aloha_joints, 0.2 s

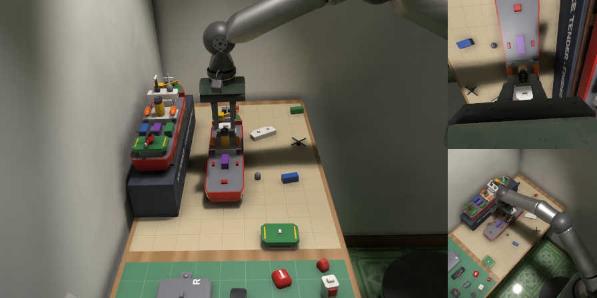R joints 13 56 19 59 -17 67 -85, 716 -43 137, 0 0 -100, 100 0 0, 31. Torso joints 514. Camera 660 850 649, 6 -83 -55, -100 -3 -6
[0.225, 0.979, 0.336, 1.033, -0.296, 1.171, -1.489, 0.28, 0.514]

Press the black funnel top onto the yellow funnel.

[0.221, 0.987, 0.328, 1.045, -0.302, 1.144, -1.475, 0.24, 0.514]
